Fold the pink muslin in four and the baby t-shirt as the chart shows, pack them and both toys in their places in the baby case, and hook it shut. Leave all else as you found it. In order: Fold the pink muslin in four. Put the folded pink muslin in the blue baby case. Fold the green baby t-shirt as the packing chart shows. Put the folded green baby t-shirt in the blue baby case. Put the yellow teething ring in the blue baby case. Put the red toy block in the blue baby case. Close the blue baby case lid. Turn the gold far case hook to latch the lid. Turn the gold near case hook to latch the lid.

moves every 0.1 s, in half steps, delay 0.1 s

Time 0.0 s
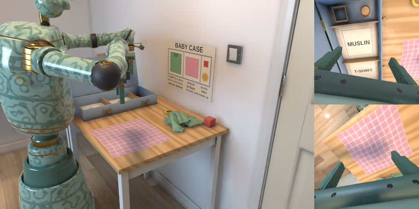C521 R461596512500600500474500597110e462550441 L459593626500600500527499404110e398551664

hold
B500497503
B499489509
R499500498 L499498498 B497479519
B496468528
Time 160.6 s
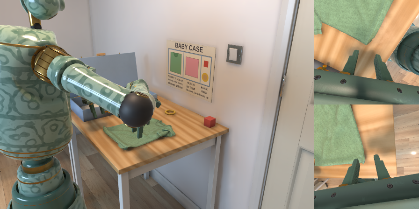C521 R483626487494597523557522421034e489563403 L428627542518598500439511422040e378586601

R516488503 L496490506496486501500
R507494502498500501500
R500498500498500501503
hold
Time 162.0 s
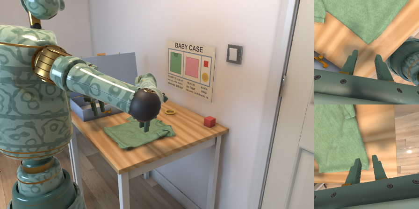C521 R489625497494598517557518419022e494565416 L430626542515599500457507410040e381585601

R525502557493498498497 L513502495496472506500
R525502557493500498500 L513500495496470506500
R525502557493500498496 L514500493498468505500
R525502557493500498500 L514502493498468505500
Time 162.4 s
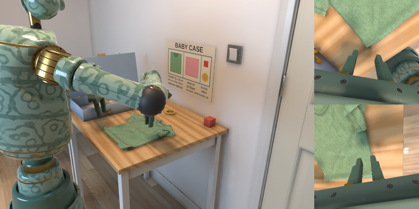C521 R495626509494599512557513419015e498566431 L433627541511599500477503403040e386583600

R522504554494500500497 L514502493495470504500
R520504548496500499500 L513502495495472504500
R517504541495500498500 L512502493497474503500e514502491
R515506535 L512504491498474505500e516504490
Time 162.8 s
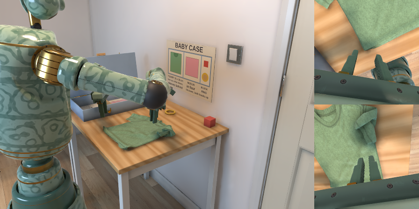C521 R499627519495600507557509419012e499566444 L436627540508600499498499400040e389582598

R512510532497500497497 L512506491499472504500e514502491
R512514532497500497500 L512508493499472503500
R512518532497500497500 L514512493501470502500
R512524532497500497500 L514518491499470503500
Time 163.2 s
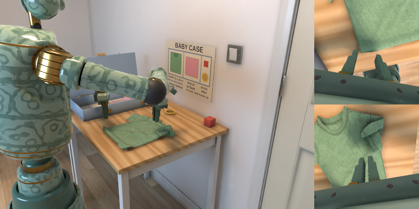C521 R501630526496600505557506418008e498567452 L439629539505600500519499402040e392582596

R511526530497500497500 L516520490499470503500
R510526528497500497500 L514520491499468504500
R510526526499500496503 L514520491501470504500
R509526524499500496503 L512520491501472502500
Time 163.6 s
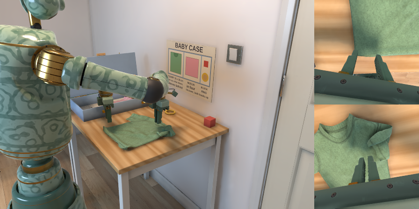C521 R504636532498600502558503418011e495569461 L442634537502600501540500408040e396583592

R510524522499500496489 L512520491499476503500
R507522519497500497500 L510516492499478503500
R505518515 L508514493500482500500
R504512511 L506508494500488500500
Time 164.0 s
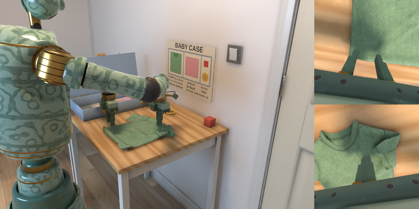C521 R505641536499600500558500418000e493571467 L444638535500600500555500416040e397585590

R502508506 L503506497500492500500
R499504503
hold
hold
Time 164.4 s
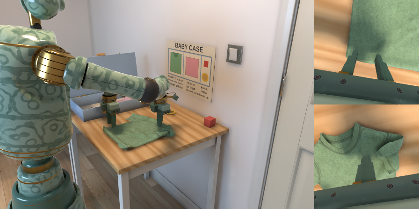C521 R506642537500600500558500418000e492571468 L445638535500600500558500418040e397585589

R500498500
hold
R500502500
R499506498
R497510499
R499512498
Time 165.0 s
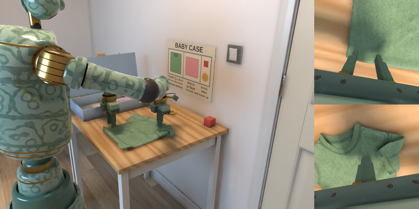C521 R506643537500600500558500418000e492572468 L445638535500600500557500418040e397585589

R499514498
R499516498
R497512499
R497508499
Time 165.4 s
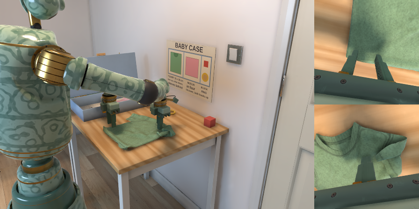C521 R506647537500600500558500418000e491573468 L445638535500600500557500418040e397585589

hold
hold
hold
R503498497
R505498492
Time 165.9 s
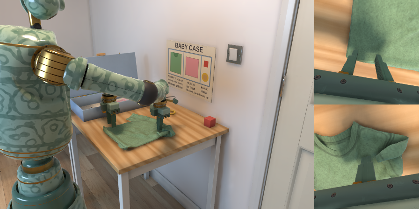C521 R506647536500600500558500418000e491574468 L445638535500600500557500418040e397585589

R506498487
R508498487
R510498486
R511496483
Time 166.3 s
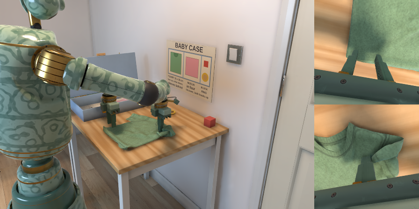C521 R507647534500600500558500418000e492573466 L445638535500600500557500418040e397585589

R512498481
R512498481
R510498481
R513498483
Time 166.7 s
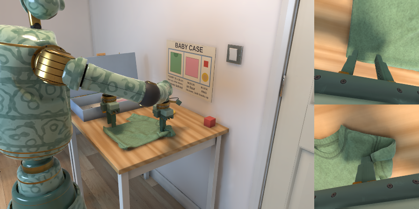C521 R510647531500600500558500418000e493573463 L445638535500600500557500418040e397585589

R513498483
R514496480
R514494480
R512494481
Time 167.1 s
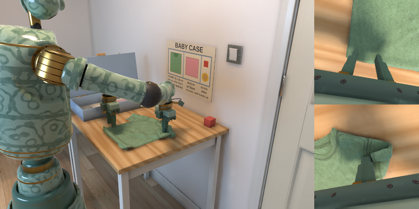C521 R513646526500600500558500418000e494572459 L445638535500600500557500418040e397585589

R514496480
R514496480
R514496480
R514496480
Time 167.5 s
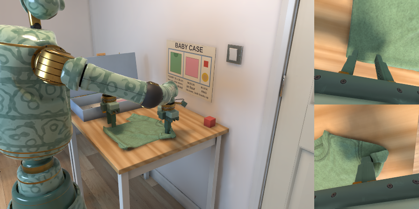C521 R516645522500600500558500418000e496571455 L445638535500600500557500418040e397585589

R512498481
R512498481
R511500479
R511500479
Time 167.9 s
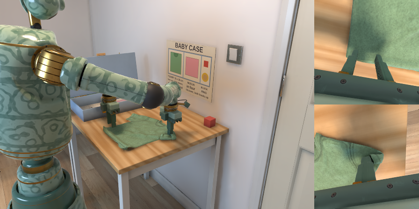C521 R518645519500600500558500418000e496571453 L445638535500600500557500418040e397585589

R511500479
R511498479
R510498480
R511500479
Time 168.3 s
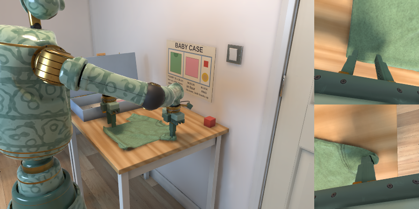C521 R521645515500600500558500418000e497571450 L445638535500600500557500418040e397585589

R511500479
R513498476
R514498474
R514498474
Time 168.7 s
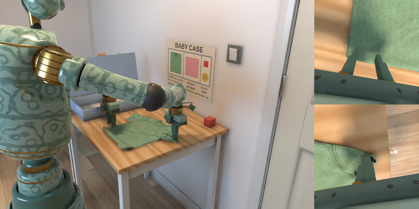C521 R523645510500600500558500418000e497570446 L445638535500600500557500418040e397585589

R513498476
R511498479
R509498484
R507498489500500500510
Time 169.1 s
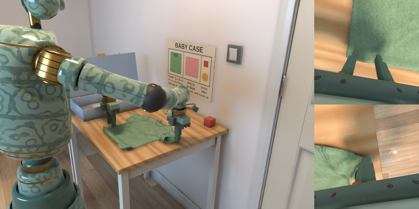C521 R527645505500600500558500418000e498569442 L445638535500600500557500418040e397585589

R504490499500500500507
R504478505
R505464509500500500506
R507454512500500500511
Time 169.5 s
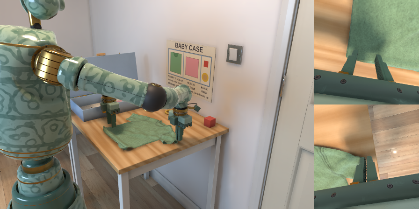C521 R528642505500600500558500418004e498567442 L445638535500600500557500418040e397585589

R509450514
R509452514499500498505
R506460511
R505472507
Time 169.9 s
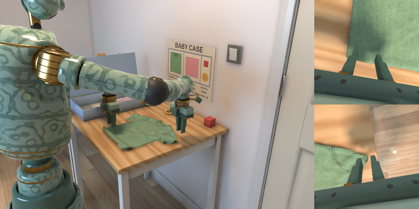C521 R530633507500600500558500418020e499563443 L445638535500600500557500418040e397585589

R501486504
hold
hold
hold
